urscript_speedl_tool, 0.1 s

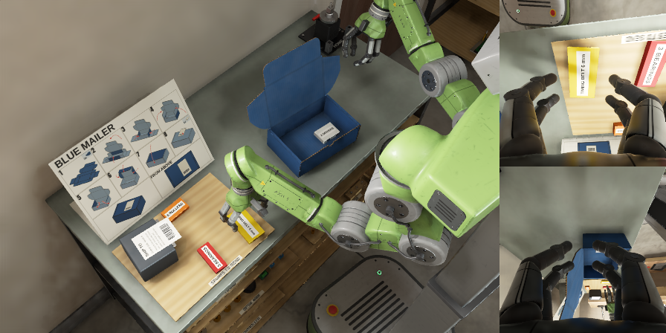R 335 1147 1184, -31 93 -22, 60 1 -80, 29, tips 18 -23 147, 18 23 146, -18 23 146, -18 -23 147. L -16 1267 682, 0 100 0, -79 0 -62, 77, tips 19 46 147, 18 -47 146, -18 -46 146, -18 47 146. Base. Camera 1338, 0 83 55, 100 0 0

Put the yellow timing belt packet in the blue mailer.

speedl(in_tool([0.000, 0.000, 0.000, 0.00, 0.00, 0.00]), a=5) # right
rq_move(194) # right
set_thumb([0.000, 0.000, 0.000]) # right
set_index([0.000, 0.000, 0.000]) # right
set_middle([0.000, 0.000, 0.000]) # right
set_ring([0.000, 0.000, 0.000]) # right
speedl(in_tool([0.001, -0.009, 0.072, 0.00, 0.00, 0.00]), a=5) # left
rq_move(98) # left
set_thumb([0.000, 0.000, 0.000]) # left
set_index([0.000, 0.000, 0.000]) # left
set_middle([0.000, 0.000, 0.000]) # left
set_ring([0.000, 0.000, 0.000]) # left
set_base([0.000, 0.000, 0.00])
